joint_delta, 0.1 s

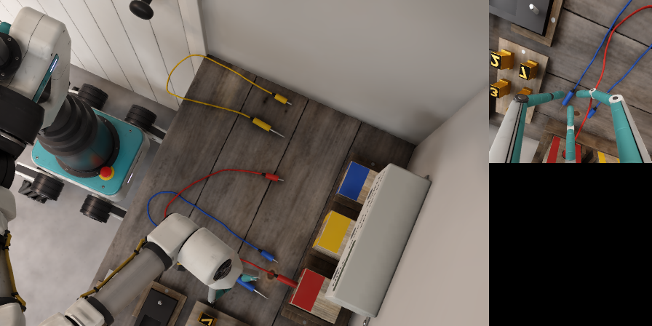R joints 129 47 -125 126 90 -68 -6, 574 -189 55, 17 -3 -98, 16 99 0, 29, tips 0 -21 199, 18 10 200, -18 11 200. Torso joints 237. Base. Camera 611 -214 1508, -8 18 -98, 92 40 0

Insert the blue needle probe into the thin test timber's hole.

R495500499500494503503501t500500500i500500500m500500500 B500500500
